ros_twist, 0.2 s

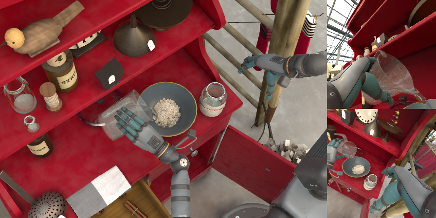R 385 -125 304, 4 23 -97, 100 -9 2, 96, tips 15 -12 123, 21 106 124, 4 107 126, -12 107 122, -28 105 102. L 621 181 154, 97 -1 -24, -23 -31 -92, 96, tips 15 14 122, 21 -110 122, 4 -108 125, -12 -104 122, -28 -101 104. Camera 156 559 1446, 29 -33 -90, -71 -70 3

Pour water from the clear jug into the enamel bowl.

right_twist: {linear: {x: 0.000, y: 0.000, z: 0.000}, angular: {x: 0.00, y: 0.00, z: 0.00}}
right_gripper: {position: 0.096}
right_thumb: {thumb_x: 0.000, thumb_y: 0.000, thumb_z: 0.000}
right_index: {index_x: 0.000, index_y: 0.000, index_z: 0.000}
right_middle: {middle_x: 0.000, middle_y: 0.000, middle_z: 0.000}
right_ring: {ring_x: 0.000, ring_y: 0.000, ring_z: 0.000}
right_little: {little_x: 0.000, little_y: 0.000, little_z: 0.000}
left_twist: {linear: {x: -0.001, y: -0.008, z: 0.002}, angular: {x: 0.17, y: -0.05, z: 0.00}}
left_gripper: {position: 0.093}
left_thumb: {thumb_x: 0.000, thumb_y: 0.000, thumb_z: 0.000}
left_index: {index_x: 0.000, index_y: 0.000, index_z: 0.000}
left_middle: {middle_x: 0.000, middle_y: 0.000, middle_z: 0.000}
left_ring: {ring_x: 0.000, ring_y: 0.000, ring_z: 0.000}
left_little: {little_x: 0.000, little_y: 0.000, little_z: 0.000}
